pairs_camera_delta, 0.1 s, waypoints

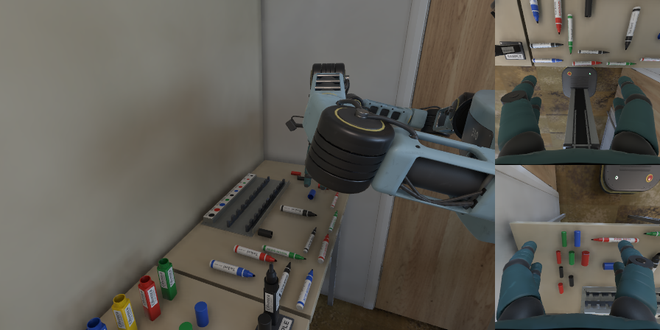R 380 -15 1140, 4 92 40, -40 38 -84, 112, tips 19 -66 131, 19 66 131, -19 66 131, -19 -66 131. L 182 16 728, 4 92 40, 42 -37 83, 112, tips 19 66 131, 19 -66 131, -19 -66 131, -19 66 131. Base. Camera 576, -4 -92 -40

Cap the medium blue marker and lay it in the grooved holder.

R: position x=+0 y=+10 z=+2 rotation rx=+0.3 ry=+0.2 rz=+0.1 thumb thumb_x=+0 thumb_y=+0 thumb_z=+0 index index_x=+0 index_y=+0 index_z=+0 middle middle_x=+0 middle_y=+0 middle_z=+0 ring ring_x=+0 ring_y=+0 ring_z=+0 | L: position x=+0 y=+0 z=+0
